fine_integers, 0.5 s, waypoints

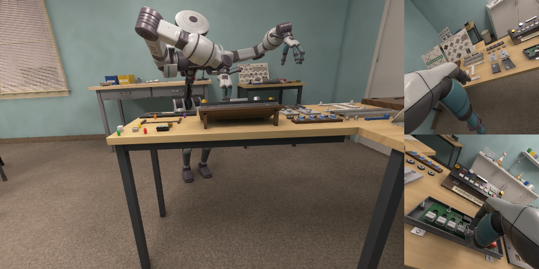R 657 40 805, 4 -1 -100, 90 -43 4, 2, tips 22 42 153, 24 73 155, 9 56 78. L 520 572 1019, 0 0 -100, -100 0 0, 119, tips 22 14 152, 30 -130 154, 6 -130 154. Base. Camera 1595 -401 969, -91 27 -31, 30 95 -5
65663,4031,80547,26331,16614,416,163,2216,4233,15335,2392,7310,15512,881,5562,7814,51997,57242,101924,22213,-22212,-2,11900,2154,1364,15191,2991,-12960,15360,582,-13011,15448,0,0,0

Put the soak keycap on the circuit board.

65668,4034,80456,26322,16609,416,328,2216,4135,15335,2390,7430,15515,880,5564,7803,52027,57214,101915,22204,-22219,-1,11900,2154,1364,15191,2991,-12960,15360,582,-13011,15448,5,-6,-3
